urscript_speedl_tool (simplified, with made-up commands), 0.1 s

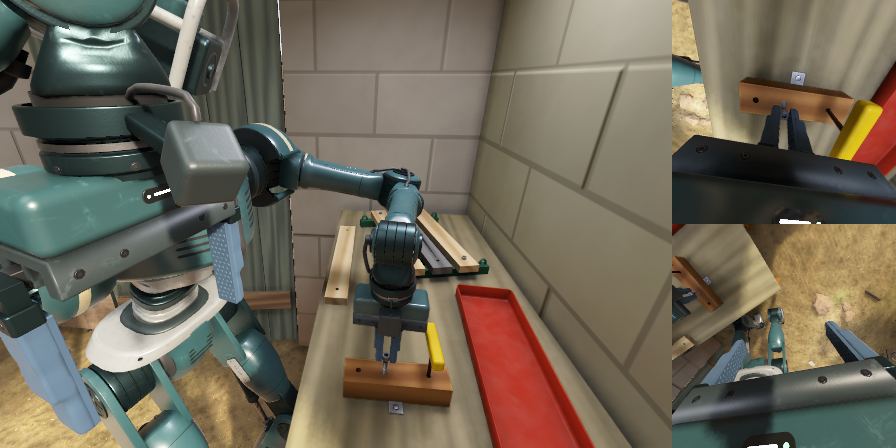R -116 161 171, 0 100 0, -42 0 -91, 110. L 85 418 400, 0 100 0, 98 0 -18, 12. Base. Camera 1322, 0 41 91, 100 0 0

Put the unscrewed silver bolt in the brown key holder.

right: speedl(in_tool([0.000, 0.000, 0.000, 0.00, 0.00, 0.00]), a=5)
right: rq_move(0)
left: speedl(in_tool([0.001, -0.002, 0.046, 0.00, 0.00, 0.00]), a=5)
left: rq_move(255)
set_base([0.000, 0.000, 0.00])
